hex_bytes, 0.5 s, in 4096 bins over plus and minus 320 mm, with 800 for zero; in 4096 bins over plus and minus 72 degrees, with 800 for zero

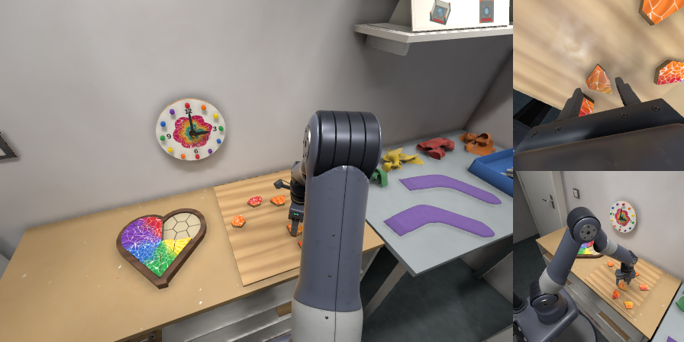R 140 650 517, 0 100 -1, 34 1 94, 63. Base. Camera 710, 0 63 78, 100 0 0

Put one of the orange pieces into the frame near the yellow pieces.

8007F98308017FF7DA6E8800800800
